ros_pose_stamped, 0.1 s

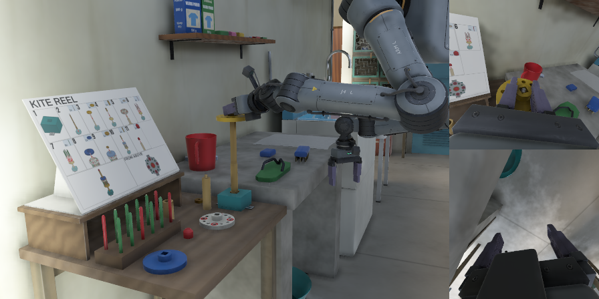R 389 51 704, 0 0 -100, 0 -100 0, 94. L 292 517 1004, 93 26 -25, 27 -96 1, 30. Base. Camera -897 925 1147, 93 -30 -21, -31 -95 -3
right_pose: {position: {x: 0.3886, y: 0.0514, z: 0.7036}, orientation: {x: 1.000, y: 0.000, z: 0.000, w: 0.000}}
right_gripper: {position: 0.0940}
left_pose: {position: {x: 0.2919, y: 0.5173, z: 1.0038}, orientation: {x: -0.782, y: -0.110, z: -0.608, w: 0.082}}
left_gripper: {position: 0.0298}
base: {forward: 0.0000, left: 0.0000, turn_left: 0.000}

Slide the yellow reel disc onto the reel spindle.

left_pose: {position: {x: 0.2918, y: 0.5172, z: 1.0019}, orientation: {x: -0.782, y: -0.111, z: -0.608, w: 0.082}}
left_gripper: {position: 0.0000}
base: {forward: -0.0002, left: 0.0000, turn_left: 0.000}
